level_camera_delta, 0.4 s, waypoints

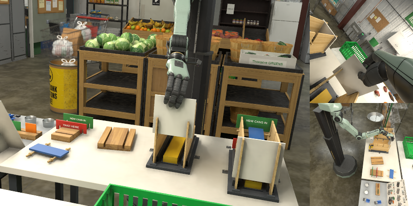R 98 362 1228, -18 95 -24, 9 -23 -97, 0, tips 24 63 142, 28 81 152, 5 75 152, -16 78 146. Base. Camera 624, 2 29 96, 100 -7 0

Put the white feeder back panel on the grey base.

R499526500500500500500t503529480i500483496m501486495r500500500 B500500500
